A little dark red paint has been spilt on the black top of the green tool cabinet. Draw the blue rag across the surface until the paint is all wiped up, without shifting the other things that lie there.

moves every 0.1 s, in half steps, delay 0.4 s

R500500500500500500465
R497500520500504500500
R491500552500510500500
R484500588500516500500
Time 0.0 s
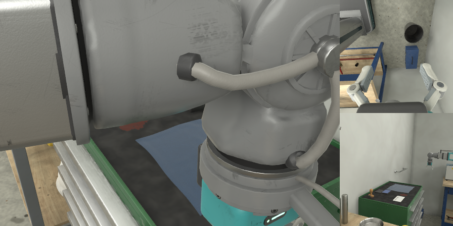C529 R513561294500600500586500551070e488512287

R478500614500520500500
R478500626500522500500
R476500630500524500500
R476500630500524500500
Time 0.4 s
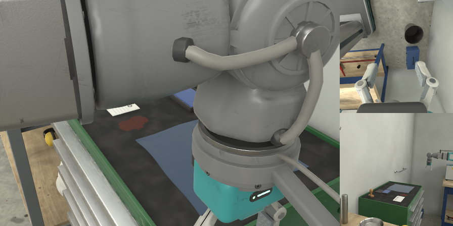C529 R511561301500600500589500546054e488512292

R476500630502524501500
R477500628502524501500
R477500628502524501500
R476500630502524501500
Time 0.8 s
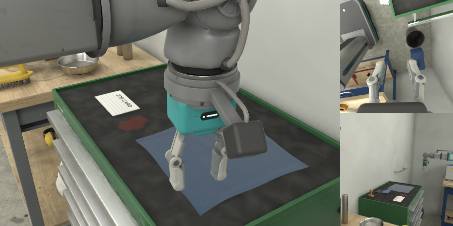C529 R506561329500600499595500530035e485512314

R476500630502524501500
R476500630500524500500
R478500631500524500500
R479500629502524501500
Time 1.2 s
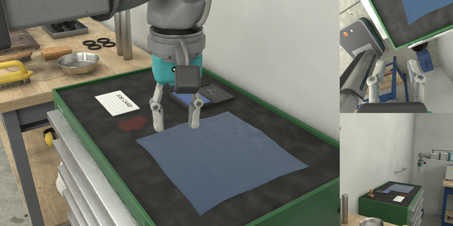C529 R501561357500600499599500513035e482512339

R477500628503524499500
R479500612503520499500
R484500586502514501500
R492500550502510501500
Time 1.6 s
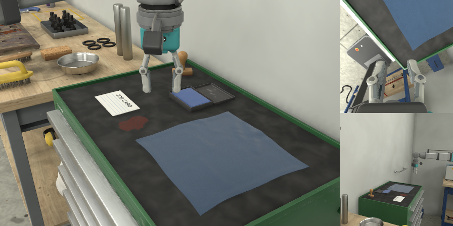C529 R496561386500600499600500494035e479512365

R497500518500504500500
hold
R501500498
hold
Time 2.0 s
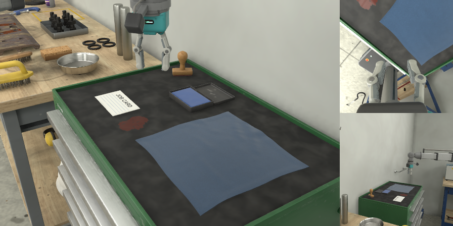C529 R492561407500600500598500481035e476512386

R500504500
R500512500e503512499
R500524500e502524501
R500536500e502536501
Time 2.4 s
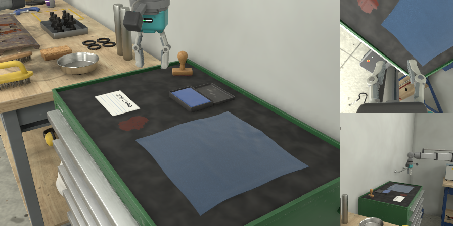C529 R492561408500600500598500480035e476512389

R500546500e502542501
R500554500e502544501
R500556500e502544501
R500556500e502544501
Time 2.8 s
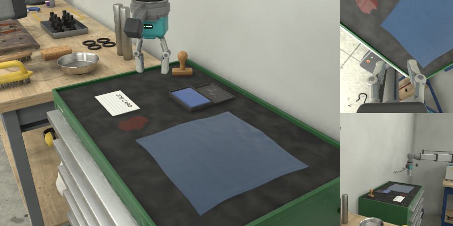C529 R492565408500600500598500480035e476515389

R500556500e502544501
R500558500e502544501
R500556500e502544501
R500558500e502544501
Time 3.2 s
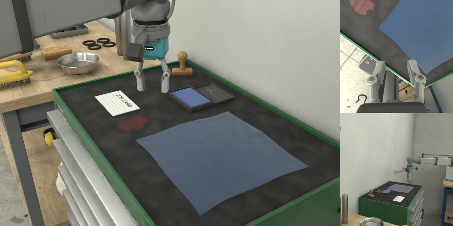C529 R492575408500600500598500480035e476525389

R500556500e502544501
R500556500e500544500
R500556500e500544500
R500556500e500544500
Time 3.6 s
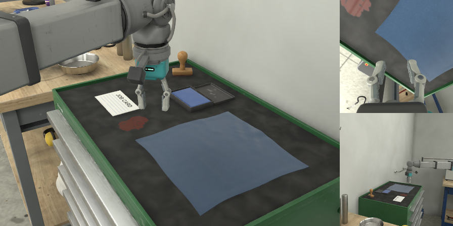C529 R492585408500600500598500480035e476535389

R500556500e500544500
R500554500e500544500
R500548500e500544500
R500536500e500536500
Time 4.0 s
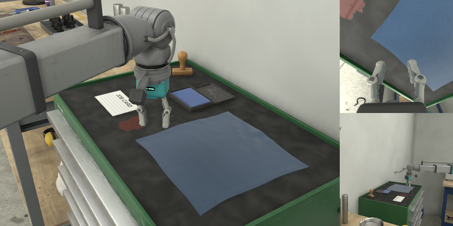C529 R492595408500600500598500480035e476545389

R500518500e500518500
hold
hold
hold
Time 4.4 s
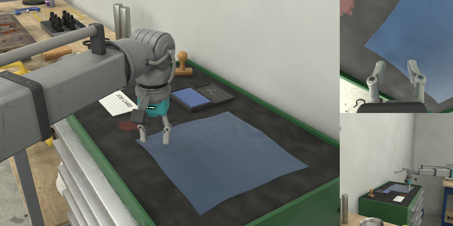C529 R492605408500600500598500480035e476555389

hold
R488500538500502500500
R479500571500504500500
R485502556
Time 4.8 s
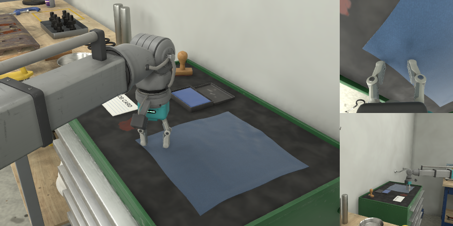C529 R492606408500600500598500480035e476557389

R495500518
hold
hold
hold
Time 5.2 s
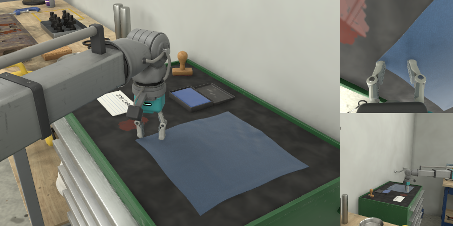C529 R489606418500600500598499479035e474557396

hold
R500500500
R500502500
R500504500
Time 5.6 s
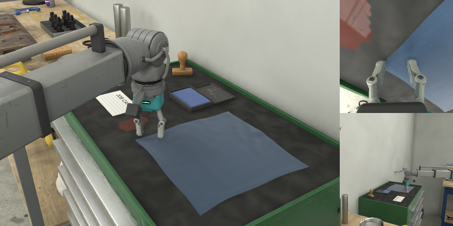C529 R489606418500600500598500478035e474557398

R500504500
R500506500
R500506500
R500508500
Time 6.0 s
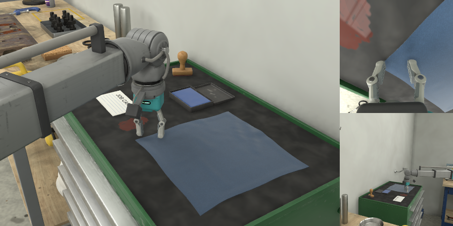C529 R489606418500600500598500478035e474557398

R500508500
R500508500
R500508500
R500500500e500498500
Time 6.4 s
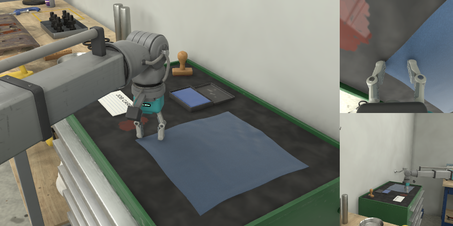C529 R489608418500600500598500478035e474559398

R502498501
hold
hold
hold
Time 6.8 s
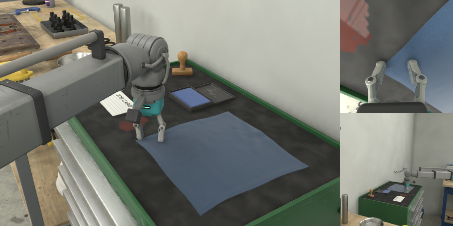C529 R489609418500600500598500478037e474560399

R500500500501500498490
R500500500500500496490
R500500500498500493490
R502500501497500490490
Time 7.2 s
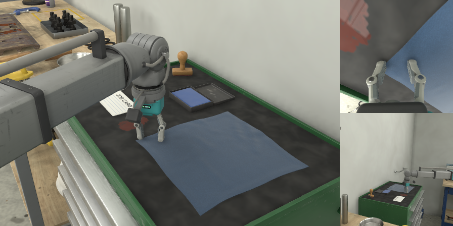C529 R489609418500600500598500478035e474560398

R502500501497500486490
R501498503495500479490
R501494503494500466492
R499484502491500451494
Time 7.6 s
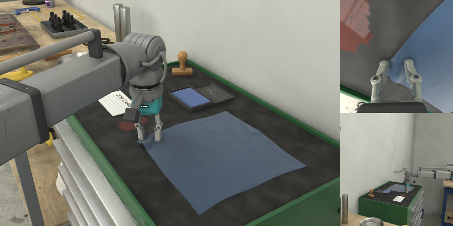C529 R488608418503600499598497478024e473560398

R494470504490500443495
R488456504489502440500
R485448507488504442500
R480442514487506444500
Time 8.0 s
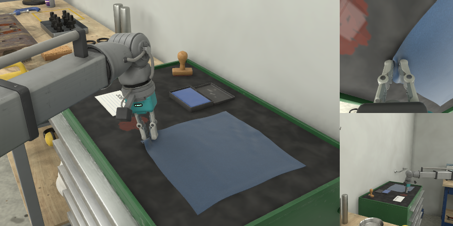C529 R488607418522597495595478479006e466560400

R471438521488510448500
R461440528487514455500
R452452535489518466500
R446464541490522475500
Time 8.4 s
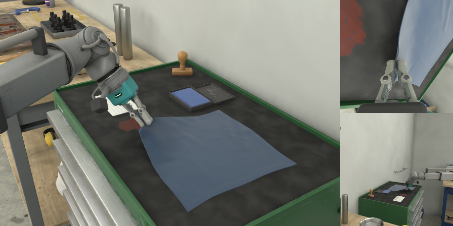C529 R485598420560579486576438481003e447560403

R442480546494526487500
R442492546497526497500
R450498541498522499500
R461500530499518502500
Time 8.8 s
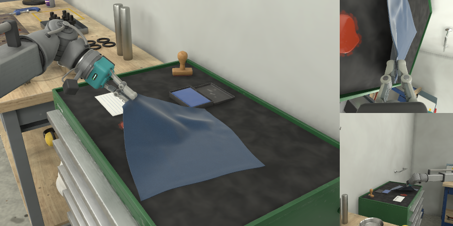C529 R476587426578556472552417480003e431560414

R479500516499510502500
R493500506
hold
hold
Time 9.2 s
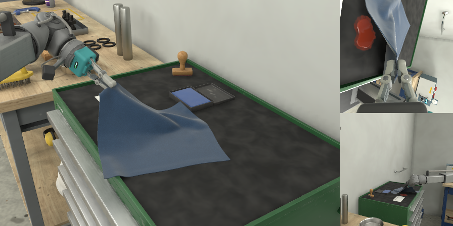C529 R465585436574552458545415474003e422560431

hold
hold
hold
hold
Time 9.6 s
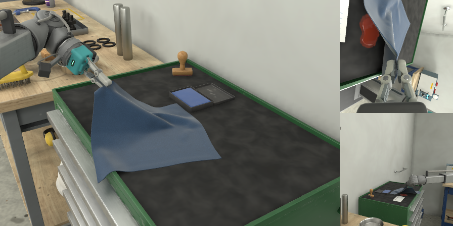C529 R463585437573552456545415473003e421560435

hold
R489516500507500509500
R478534500514500520500
R472546500517500528500
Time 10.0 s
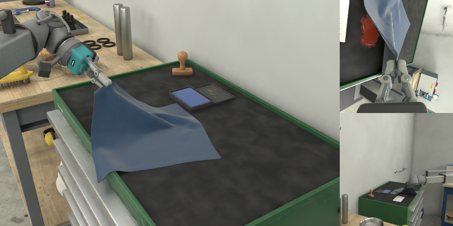C529 R463585437573552456545415473003e421560435

R471550502521500536500
R471550502522502538500
R474546501523500536500
R478538500520500531500
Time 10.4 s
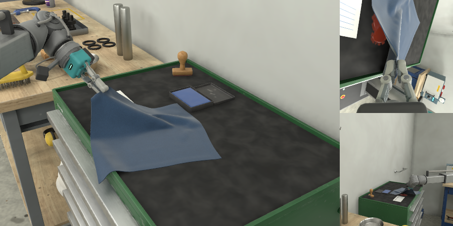C529 R460590437567562459553422468003e420560433

R485528499516500525500
R494514500510500514500
hold
hold
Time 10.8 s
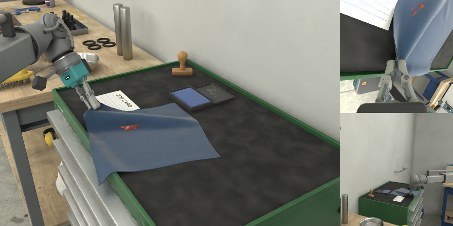C529 R454600437548583471571444457003e423560428

R500500500
hold
hold
hold
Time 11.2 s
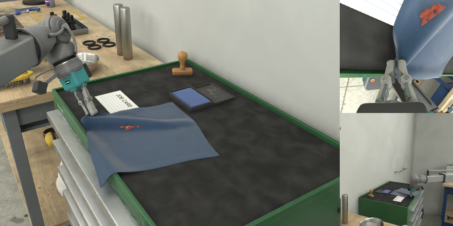C529 R453603437540588476575453454003e425560425

hold
hold
hold
R500500500499500502526
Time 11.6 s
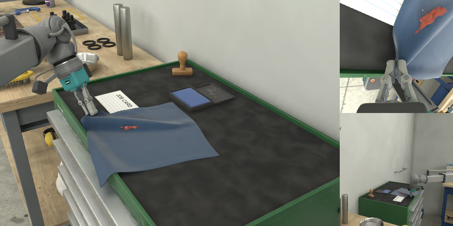C529 R453603437540588476575453454003e425560425

hold
R500500500500500500500
hold
hold
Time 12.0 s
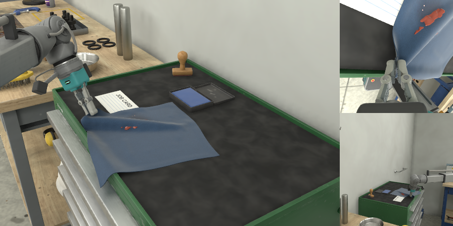C529 R453603437540589476575453454003e425560425

hold
hold
hold
hold
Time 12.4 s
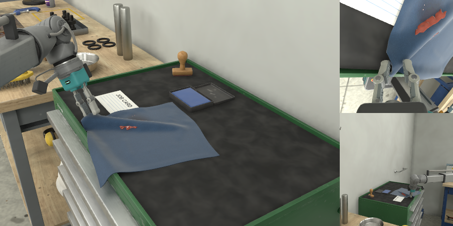C529 R452603437539589476576454454025e426560425

hold
R502492501494498493500
R504478501484494481500
R519470501472480479500
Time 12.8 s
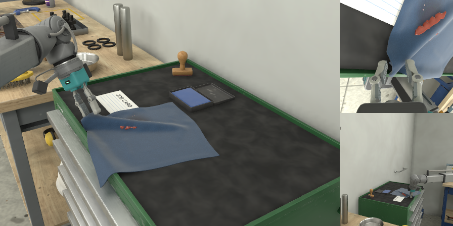C529 R452603437539589476576454454029e425560425

R548474497462460492500
R577486495460446510500
R592504494463440529500
R590522494473438543500
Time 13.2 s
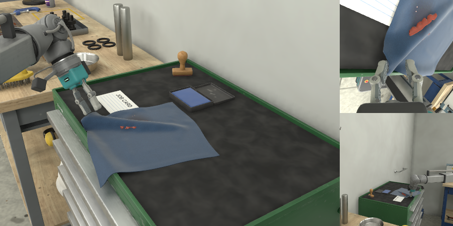C529 R453600438548583470573444461029e423560427

R578536493486438553500
R558540494501442558500
R536536495512452558500
R520526497519464552500
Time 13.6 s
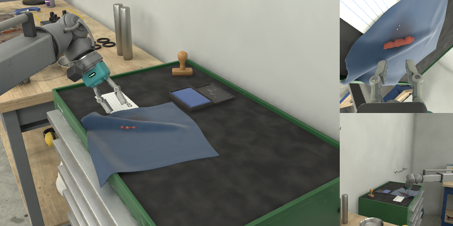C529 R470599437551580469586450509029e433560429

R510516497522476545500
R509508493519488535500
R523504485512496519500
R536502490505498508500
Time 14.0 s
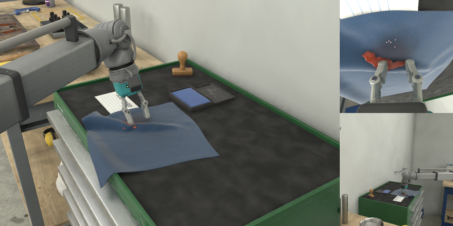C529 R481607435522597487589486544029e456560421

R550500510501500503497
R546502524500502500496
R522502521501502498509
R493502508
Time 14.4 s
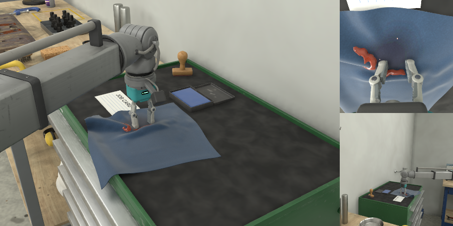C529 R485608433500600500586500551029e470560413

R462502492499500497500
R448500478
R455500468
R481500471
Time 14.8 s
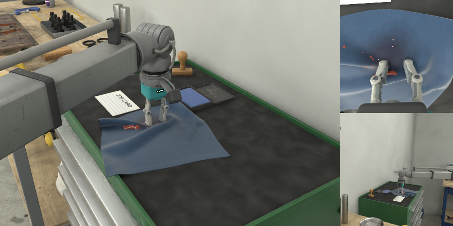C529 R491609436499600500586500551028e478560416

R513500483
R539502504
R553502523
R543502533
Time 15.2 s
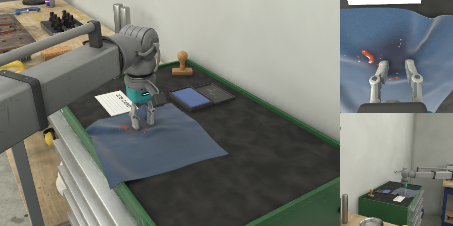C529 R483608432500600501586499551028e470560411

R518502532
R489500517
R460500498
R448502478
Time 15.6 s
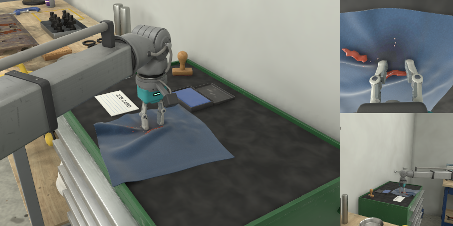C529 R491608433500600500586500551028e476560412

R456502464
R484500464
R517500477
R544500497
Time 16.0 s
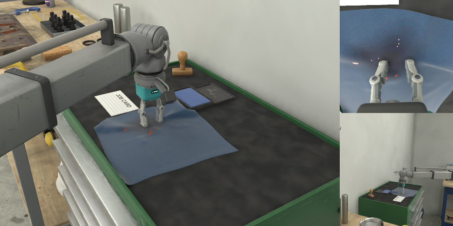C529 R487608435500600500586500551028e475560415

R554502521
R542502535
R513502539
R481502527
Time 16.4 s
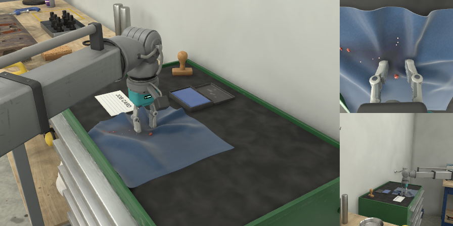C529 R486608429500600501586500551028e471560408

R455502506
R447500482
R457500460
R487500455
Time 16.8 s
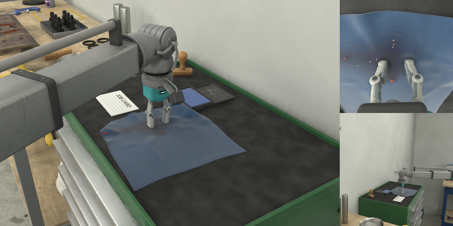C529 R492608435500600500586500551028e479560414

R524500466
R548502493
R555502519
R541502537
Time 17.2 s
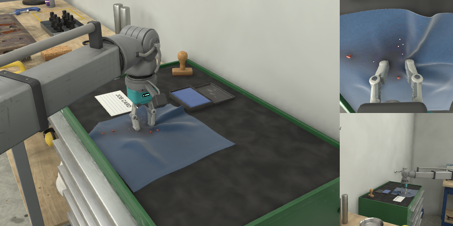C529 R484608430501600500586499551028e470560410

R510502547
R477502538
R450502513
R444500483
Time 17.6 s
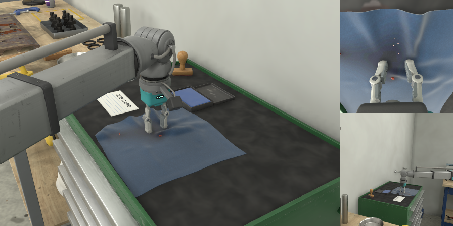C529 R493608430500600500586500551028e478560408

R461500457
R481500454
R494500472
R497502492
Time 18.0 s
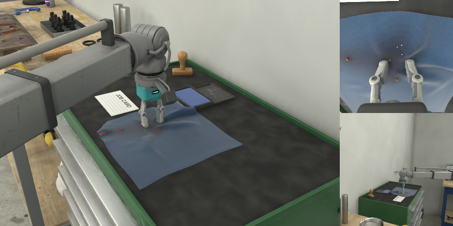C529 R488609434500600500586500551028e475560414

hold
hold
hold
hold
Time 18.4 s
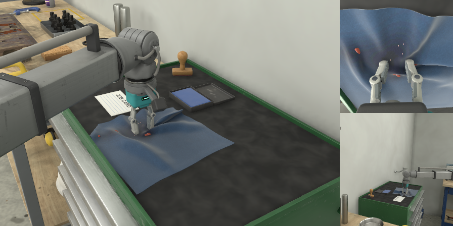C529 R484608427500600501586499551028e470560406

hold
hold
hold
R527500485
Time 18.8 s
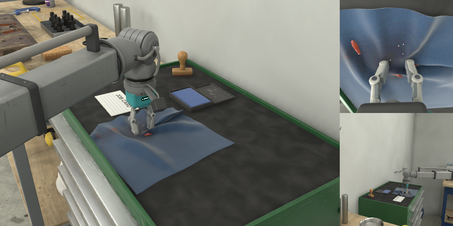C529 R484609427500600501586499551028e470560406

R557500475
R565500497
R550502532
R518502549
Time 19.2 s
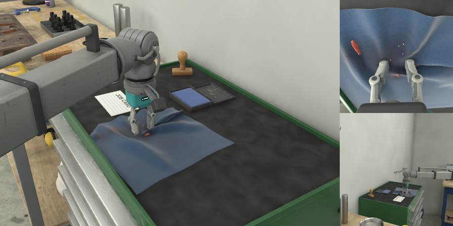C529 R484609427500600501586499551028e470560406

R487502544
R459502523
R441500497
R452500469
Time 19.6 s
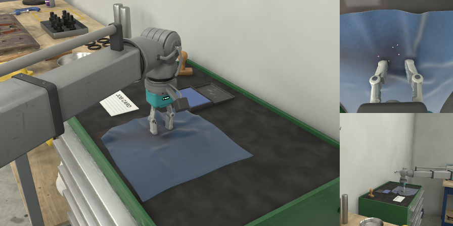C529 R495608428500600500586500551028e480560407

R477500453
R514500458
R541502477
R552502509
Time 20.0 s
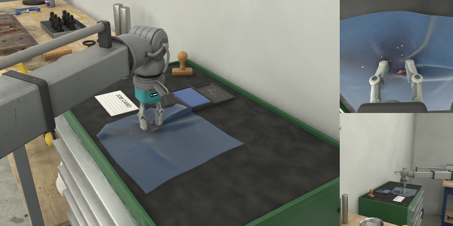C529 R487608431500600500586499551028e474560411

R549502536
R519502550
R489500547
R458500525
